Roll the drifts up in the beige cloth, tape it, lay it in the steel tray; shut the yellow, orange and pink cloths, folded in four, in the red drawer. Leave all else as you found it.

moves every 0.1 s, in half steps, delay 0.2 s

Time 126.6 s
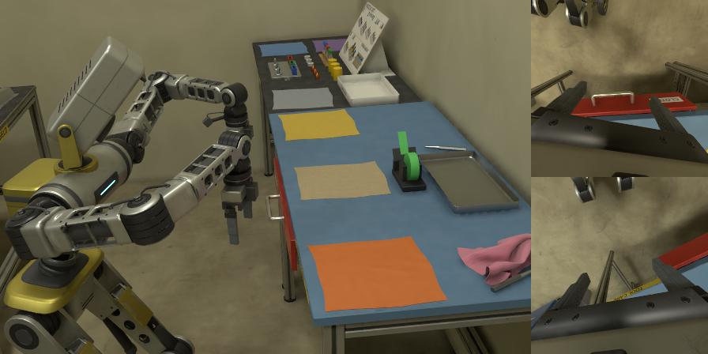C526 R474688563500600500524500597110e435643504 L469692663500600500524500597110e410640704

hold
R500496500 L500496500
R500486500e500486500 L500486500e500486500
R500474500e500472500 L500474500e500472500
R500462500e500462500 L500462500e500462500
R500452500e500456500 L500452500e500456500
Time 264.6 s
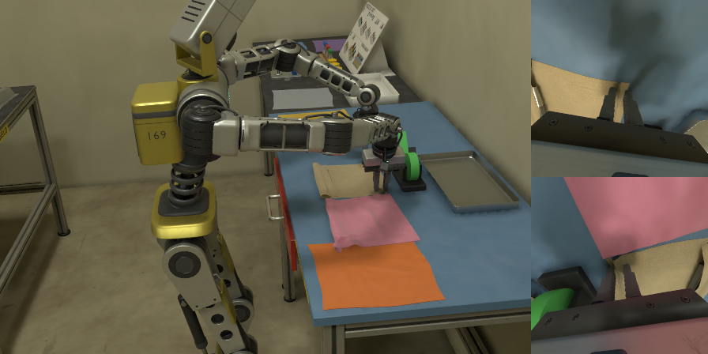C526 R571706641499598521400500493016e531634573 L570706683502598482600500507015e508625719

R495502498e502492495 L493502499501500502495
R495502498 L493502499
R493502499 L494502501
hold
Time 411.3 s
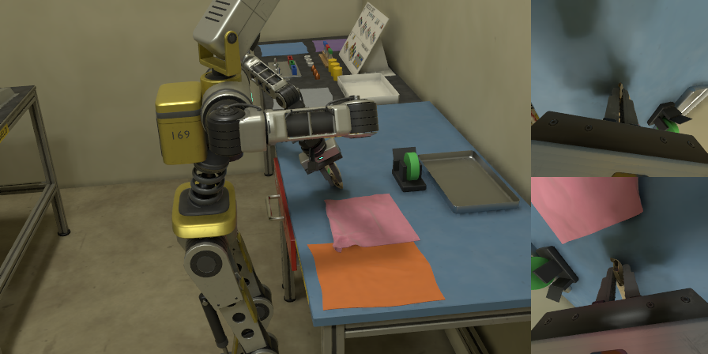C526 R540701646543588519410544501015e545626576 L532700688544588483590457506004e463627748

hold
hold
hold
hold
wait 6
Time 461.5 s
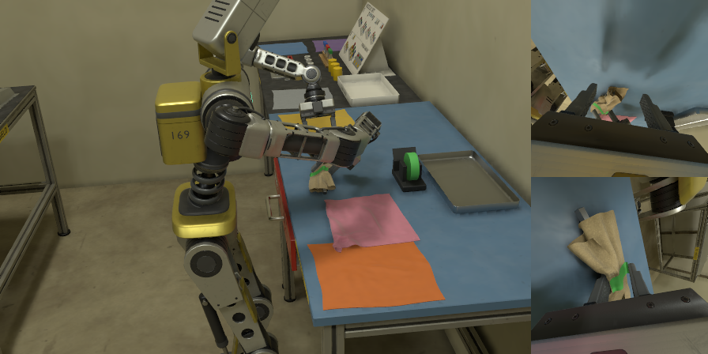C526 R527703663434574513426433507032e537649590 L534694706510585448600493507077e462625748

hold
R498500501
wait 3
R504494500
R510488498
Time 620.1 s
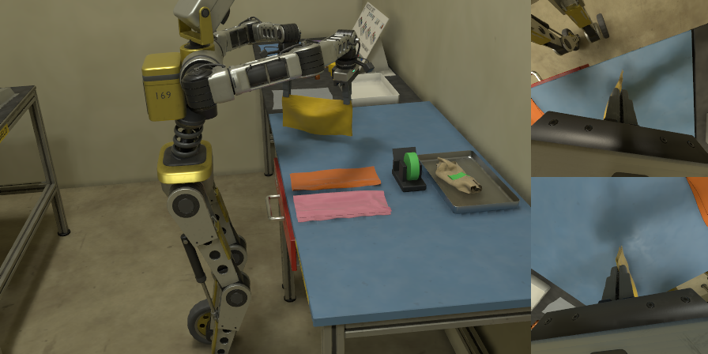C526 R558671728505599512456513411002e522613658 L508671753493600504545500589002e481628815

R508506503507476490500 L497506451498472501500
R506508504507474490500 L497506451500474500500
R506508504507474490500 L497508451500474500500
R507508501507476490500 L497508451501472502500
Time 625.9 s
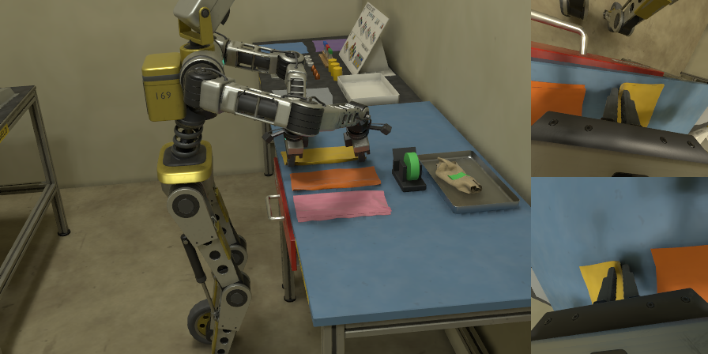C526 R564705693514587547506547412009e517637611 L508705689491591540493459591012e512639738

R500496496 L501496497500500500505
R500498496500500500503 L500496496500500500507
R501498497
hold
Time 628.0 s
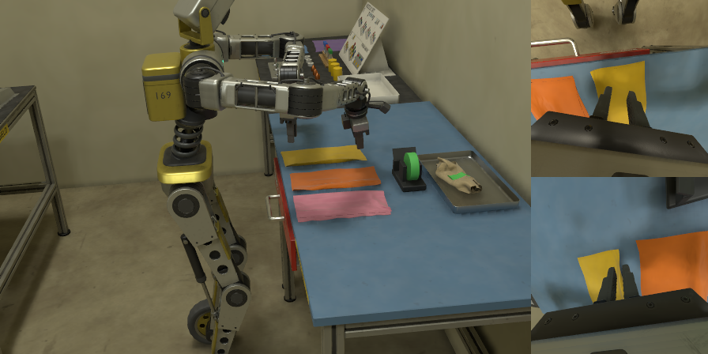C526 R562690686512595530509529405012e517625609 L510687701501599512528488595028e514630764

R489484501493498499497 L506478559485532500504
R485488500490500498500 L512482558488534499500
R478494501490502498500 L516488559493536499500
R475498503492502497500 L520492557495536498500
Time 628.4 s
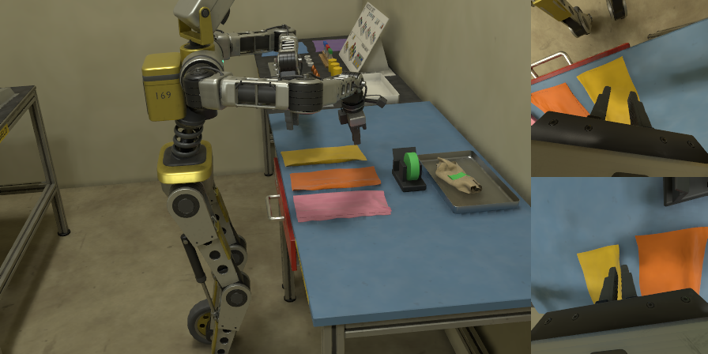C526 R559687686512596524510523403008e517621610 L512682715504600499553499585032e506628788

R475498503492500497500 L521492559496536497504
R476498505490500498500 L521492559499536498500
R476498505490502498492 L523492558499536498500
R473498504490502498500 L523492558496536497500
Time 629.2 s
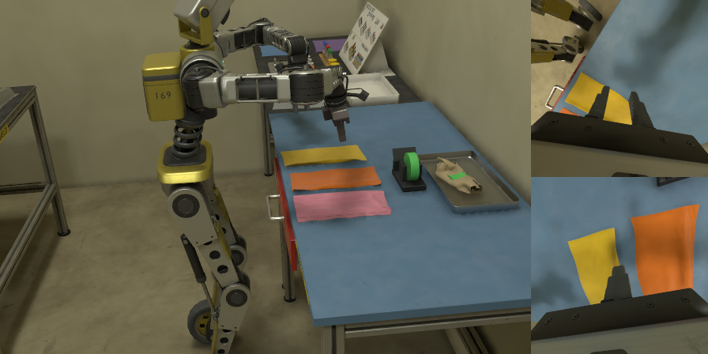C526 R548686687517598511509509401000e519617614 L521678740504599490589500545036e487627810

R452500511491502500500 L522498547499536498500
R455500512491502500500 L520500543497534499500
R459502511493502499500 L520500539497530499500
R466502507494500501500 L516500530499524498500
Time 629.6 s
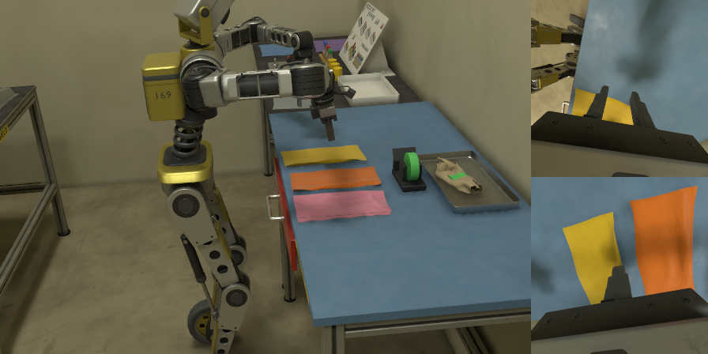C526 R538686689517598504508503400000e520614618 L526678751502599487598500520039e481627815

R476500505496500500500 L510500522499516498500
L505500511500508500500
R496500502
L502500499500500500500
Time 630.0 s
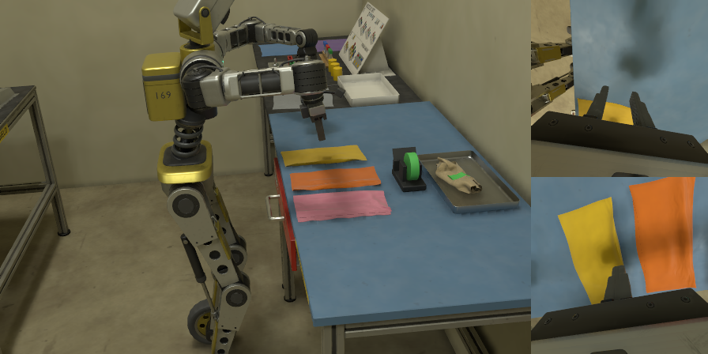C526 R533686691518598501507500400000e520613620 L528678756501599486600500507039e479627816

hold
hold
B500500504
B499500512
B498500522
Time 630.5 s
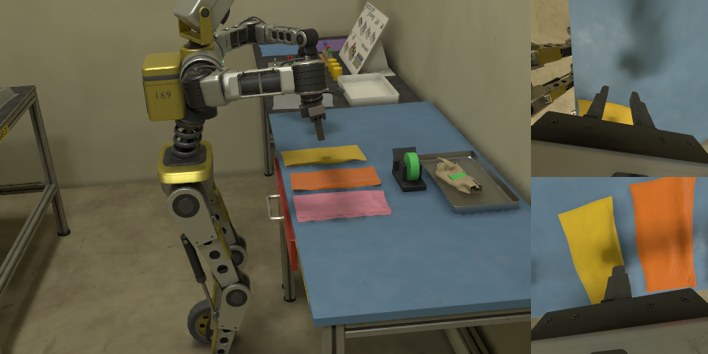C526 R533686691518598501508500400000e521614620 L528678756501599486600500507039e479627816

L498500501 B497500531
B497500539
L498500501 B497500547
B496500554
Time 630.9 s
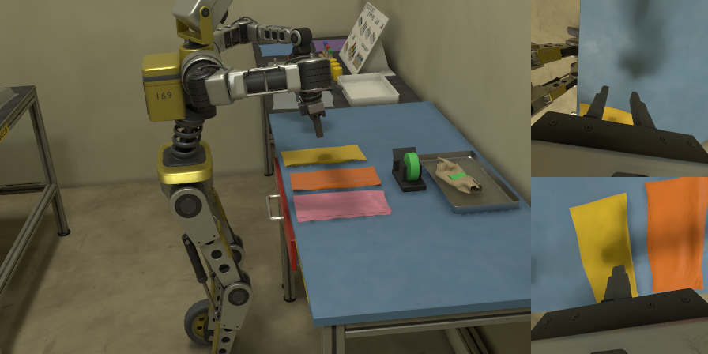C526 R532686698518598503515500401000e524614626 L523678762502599486599500515039e471627819

R499500503 L499500503 B495500560
B495499566
B494499572
B494500576
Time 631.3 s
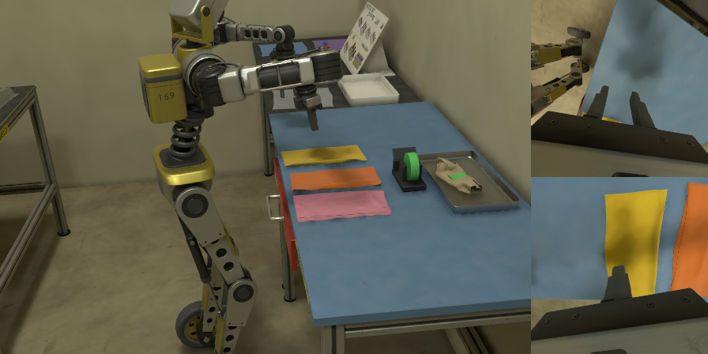C526 R528686715517598505531500405000e532614641 L508678776505599487595500531039e449627823

B494500579
B494499581
B493499583
B493500583
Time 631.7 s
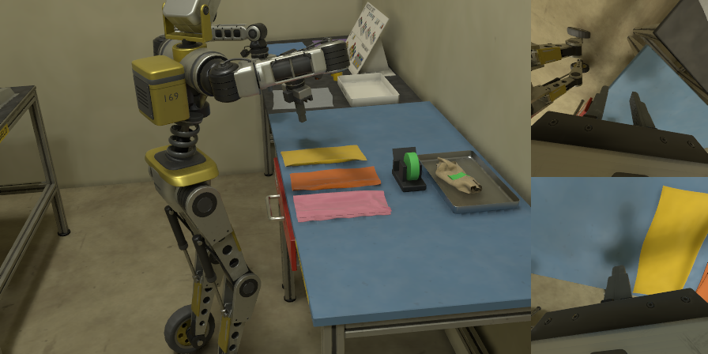C526 R518686738515598509555500416000e541614670 L482678793508599488584500554039e410627822

L498500501 B494500582
B494499581
B494499578
B494500574
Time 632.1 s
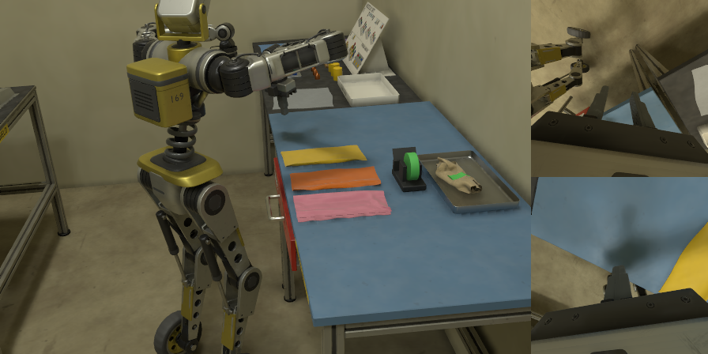C526 R502686757512598513573500432000e541614697 L454678801511599490568500573039e377627812

B495500570
B495500565
L502500499 B496500558
B496500551
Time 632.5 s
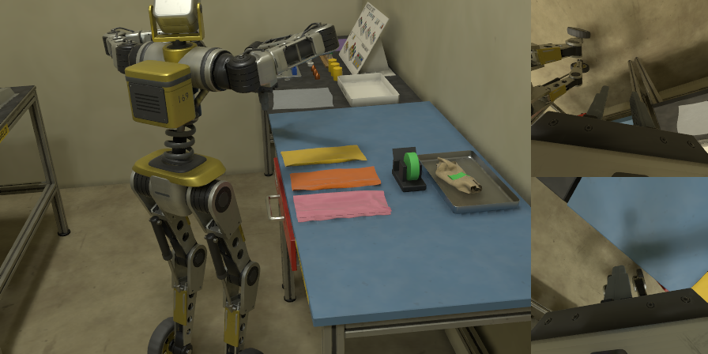C526 R485686770509598515586500449000e536614720 L429678803512599493551500586039e351627797

B496499544
R502500499 B497500536
L502500499 B498500527
B499500518
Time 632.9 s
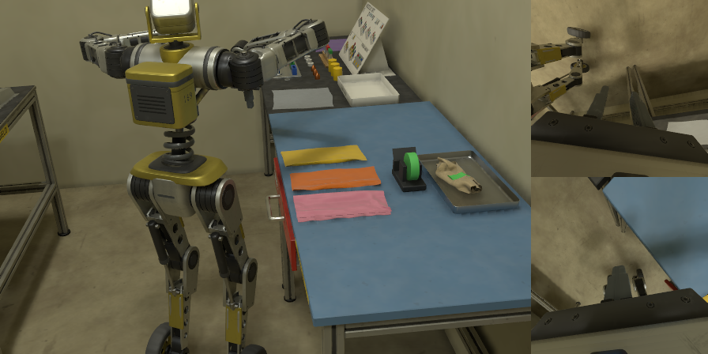C526 R473686776507598516592500461000e530614733 L413678801513599495539500592039e337627785

L503500501 B499500509
R502500499 B495500503
B482500500
B466500499
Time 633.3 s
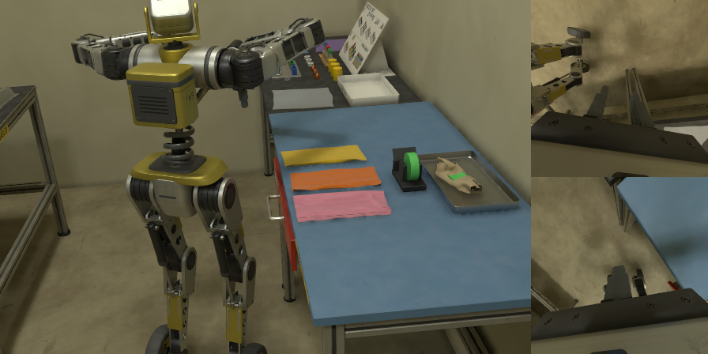C526 R470686777506598516593500464000e529614736 L410678800513599495536500593039e333627781

B453500499
B448500499
B450500499
B458500499
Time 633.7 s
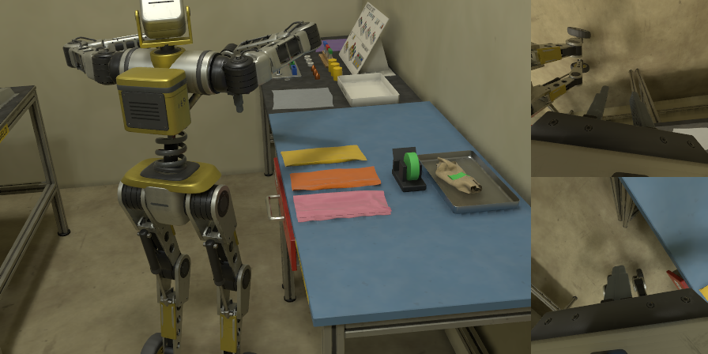C526 R464686760506598517593500464000e523614719 L404678783513599495536500593039e328627765

B472500500
B489500500
B500500495
B502500487
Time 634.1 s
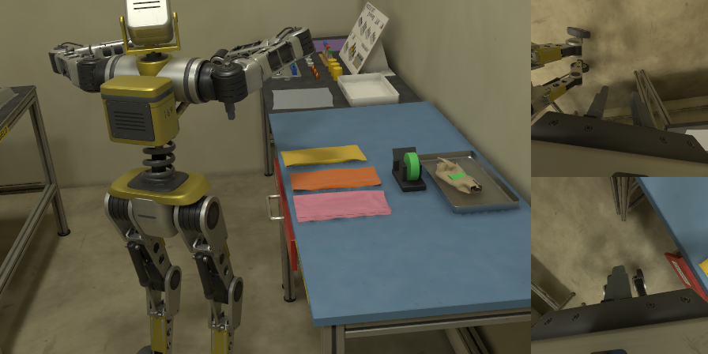C526 R459686747507598517593500464000e518614706 L399678770513599496536499593039e323627752

B499500477
L501498497 B497500468
R501500497 L502500499 B496500460
B496500452
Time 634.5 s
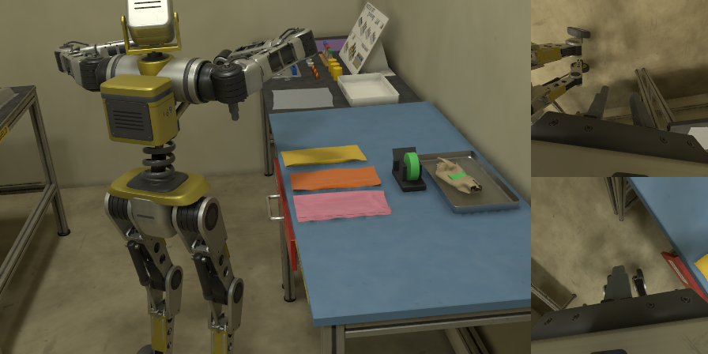C526 R465686744508598516591500458000e521614700 L406678772513599494542500591039e329627758

R502500499 L502500499e503494501 B495500445
Le503494501 B495500438
R502500499500502500500 B494501433
B494501428
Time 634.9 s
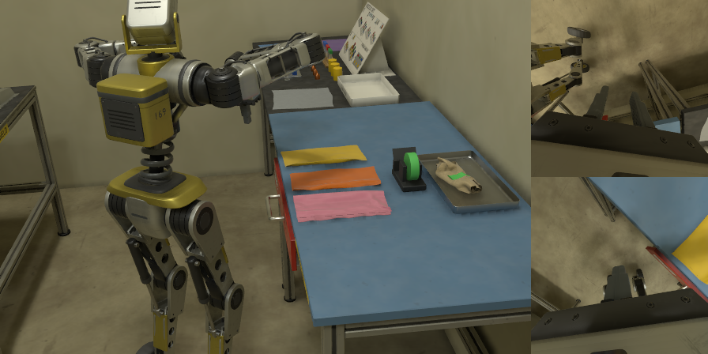C526 R477686733510598515583500444000e525613680 L424678770512599492556500583039e345626768

L500500500 B494500423
L502500499500502500500 B494500420
L502500499 B494500418
B493501417
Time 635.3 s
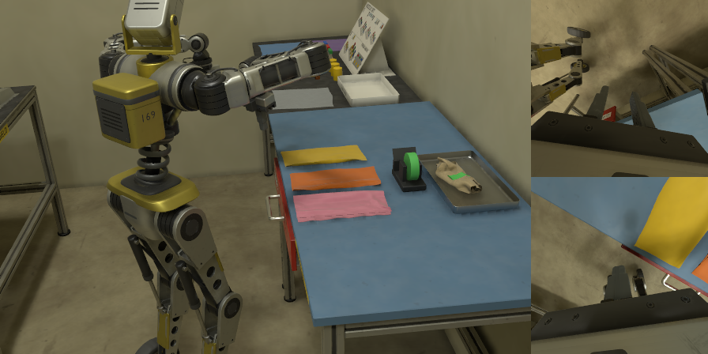C526 R490686717513598512570500429000e526613659 L444678763510599490571500570039e363627776

B493501417
B494501418
B494500420
B494500423
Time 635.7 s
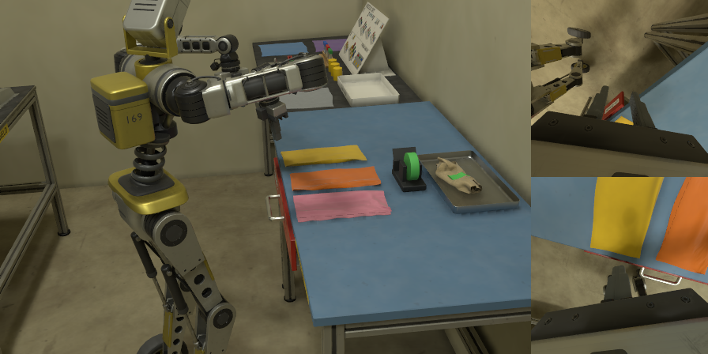C526 R500686694515598509550500414000e521613629 L467678750507599488587500550039e392627782

B494500427
B495501432
B495501438
B496500444
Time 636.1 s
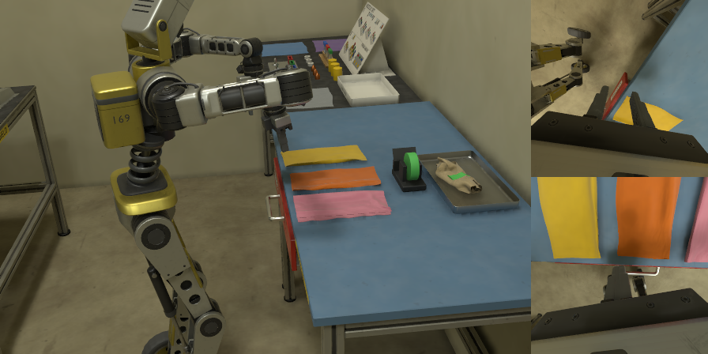C526 R504686671517598505529500404000e510613602 L485678733504599487596500529039e420627781

B496500451
R500500500 L500500500 B497500459
R499500503 L499500503 B497500468
B498500476
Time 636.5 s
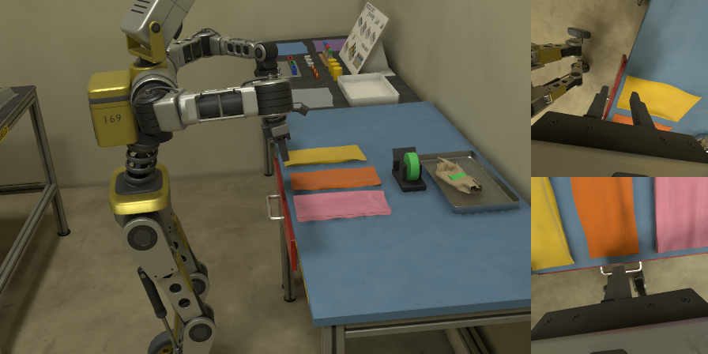C526 R504686653518598502512500401000e495613582 L496678717502599486599500512039e443627775

B499500485
R501500502 L498500501500498500500
hold
hold
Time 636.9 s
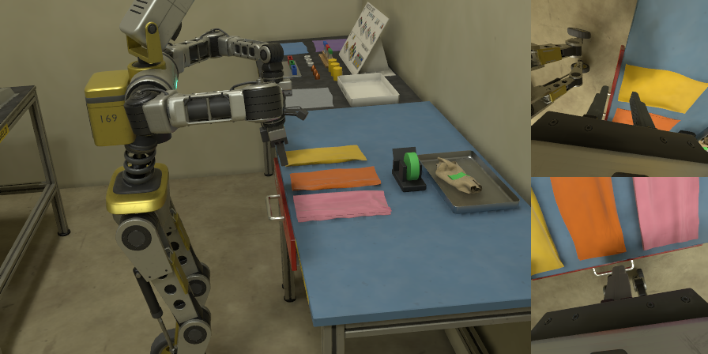C526 R503686648518598501507500400000e491613578 L498678713501599486600500507039e448627773

R500500500500498500500
hold
hold
hold
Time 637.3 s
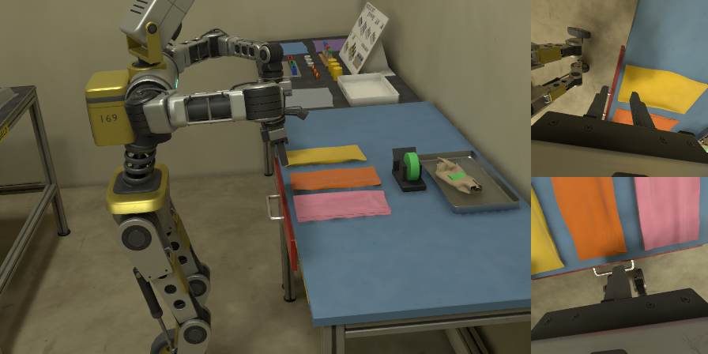C526 R503686648518598501508500400000e491613578 L498678713501599486600500508039e448627774

R495508504
R491518509499500503500
R486528513500500504500
R485532516501502506500
R483534517501502506500
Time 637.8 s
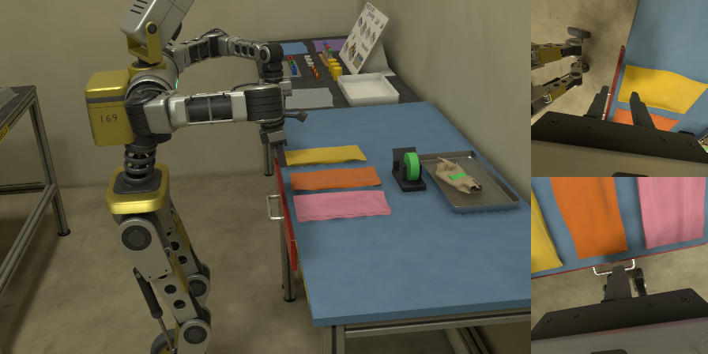C526 R502688650516599501508500400000e492615579 L498678713501599486600500508039e448627773

R483534517499502507500
R483534515499500507500
R484534514500500504500
R486536513500500504500
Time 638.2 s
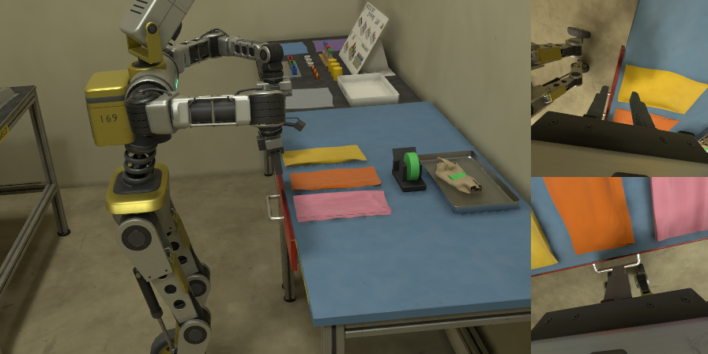C526 R498697653511599501507500400000e494620584 L498678713501599486600500508039e448627773

R490536511
R493538508501500502500
R494540505501500502500
R495540503
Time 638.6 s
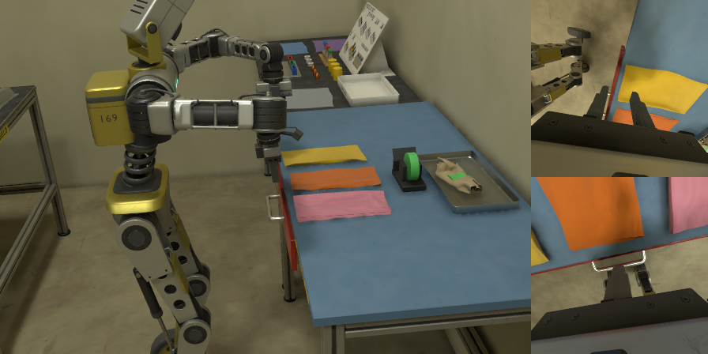C526 R495705656509600501507500400000e494626588 L498678713501599486600500508039e448627773

R497540504501500502500
R499540503e500518509
R498542501
R500540500
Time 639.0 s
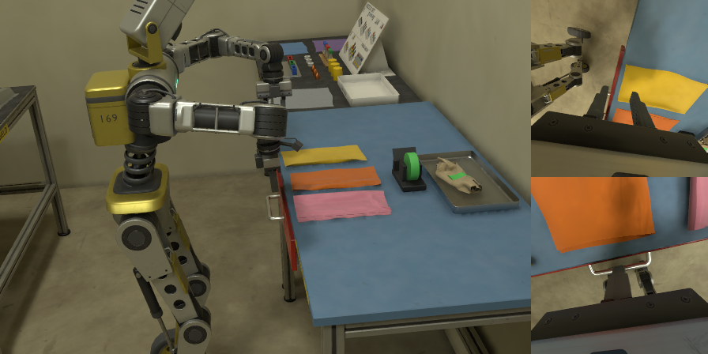C526 R495714656507600501507500400000e494631590 L498678713501599486600500508039e448627773

R499540498
R500540500
R500540500
R500536500
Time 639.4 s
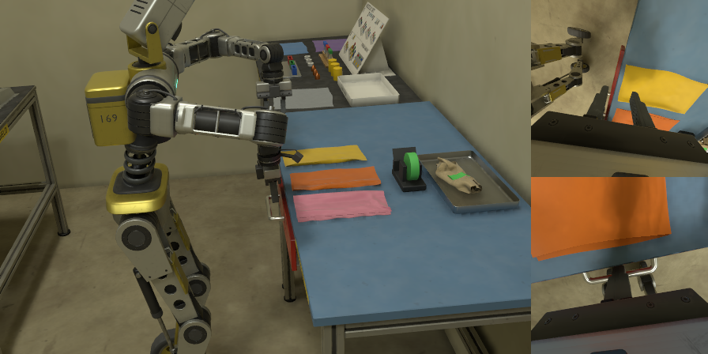C526 R495722656507600501507500400000e494636591 L498678713501599486600500508039e448627773

R500532500
R500526500
R500520500
hold
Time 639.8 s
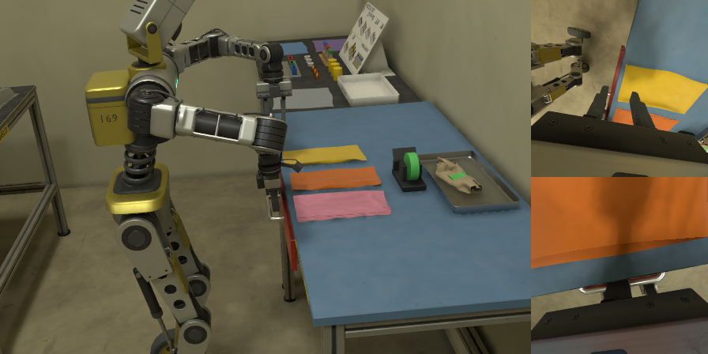C526 R495729656507600501507500400000e493639592 L498678713501599486600500508039e448627773

hold
hold
R496500500
R490500498
R484500499498500501500
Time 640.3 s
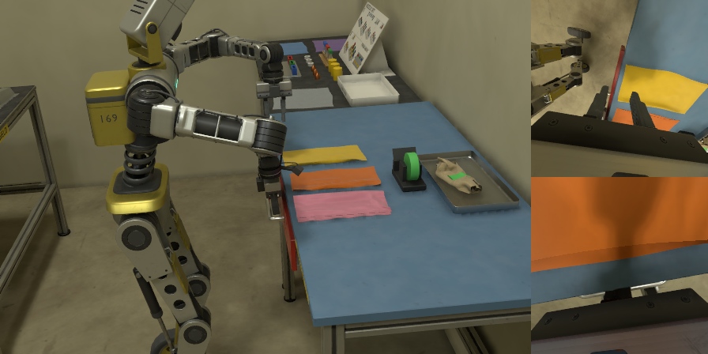C526 R495730656507600501507500400000e493641593 L498678713501599486600500508039e448627773

R479500499
R475500498499500503500
R473500499
R475500498
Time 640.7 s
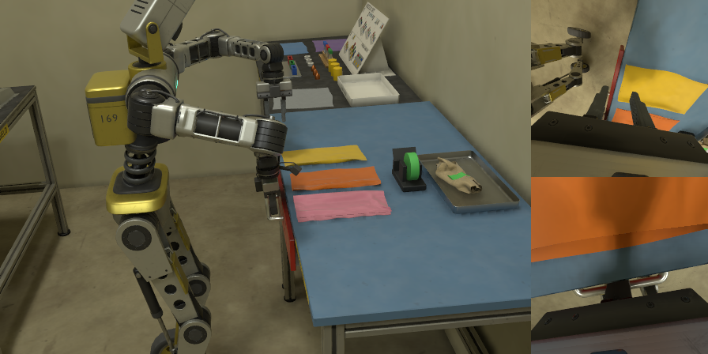C526 R493730656508600500507500400000e493641593 L498678713501599486600500508039e448627774

R475500498501500502500
R479500499
R484500499
hold
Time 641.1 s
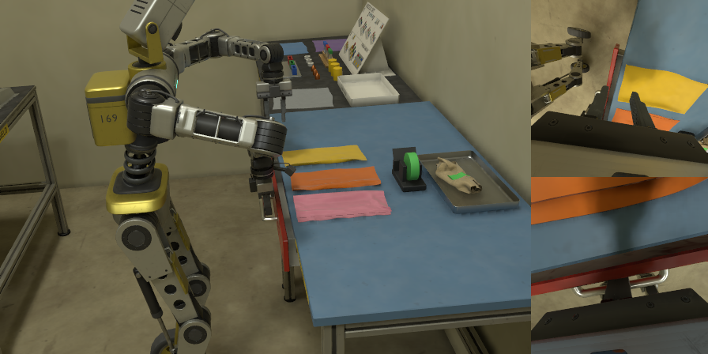C526 R488730656507600501507500400000e492642592 L498678713501599486600500508039e448627773

hold
hold
R487500500
R475500498499500503500
R462500498e500500504
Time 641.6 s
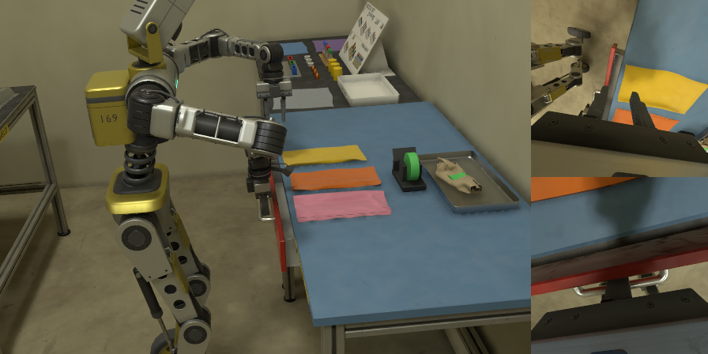C526 R487730656507600501507500400000e492642592 L498678713501599486600500508039e448627774

R454500497e500502504
R453500498500500504500e500504504
R453500498
R454500497
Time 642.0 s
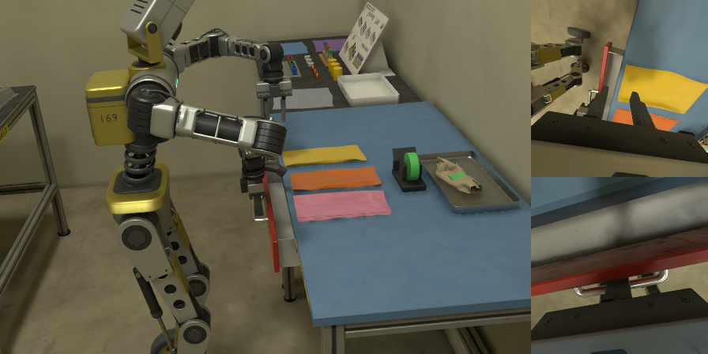C526 R480730655506600500507500400000e492643593 L498678713501599486600500508039e448627773

R453500498
R453500498499500503500
R453500498500500504500
R454500497
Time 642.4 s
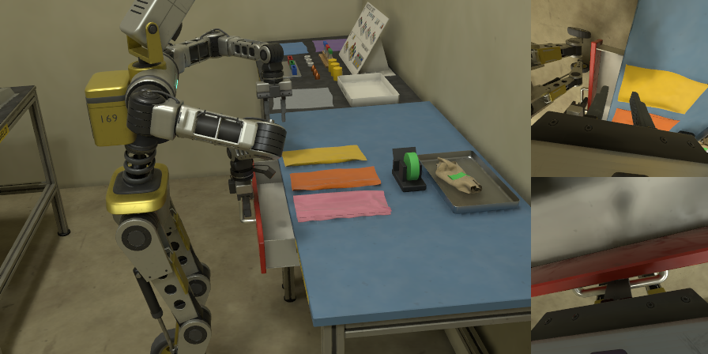C526 R471730655505600500507500400000e492645594 L498678713501599486600500508039e448627773

R454500497
R453500498
R453500498500498504500
R453500498
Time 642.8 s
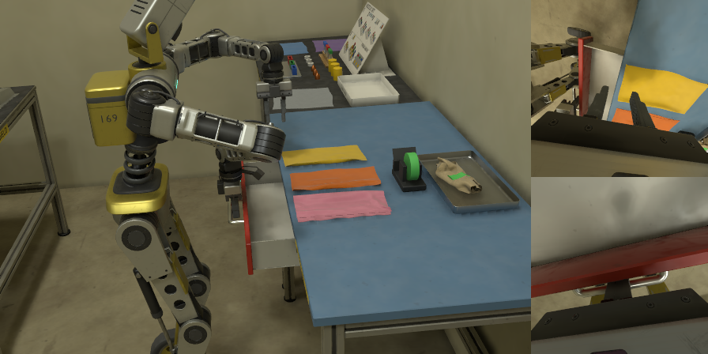C526 R462731654503600500507500400000e491647596 L498678713501599486600500508039e448627774

R454500497
R457500498500500504500
R462500498
R469500499
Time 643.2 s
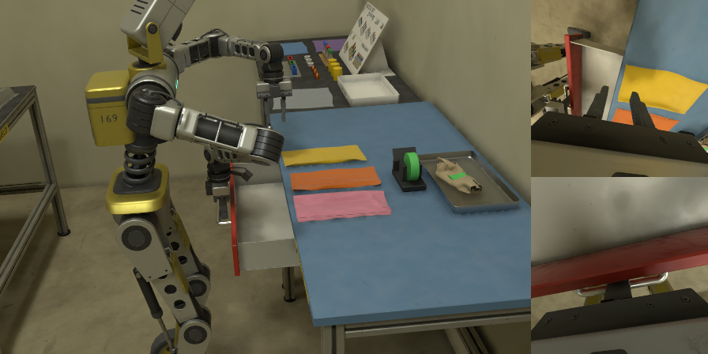C526 R454731654502600500507500400000e490650598 L498678713501599486600500508039e448627773

R475500498
hold
hold
hold
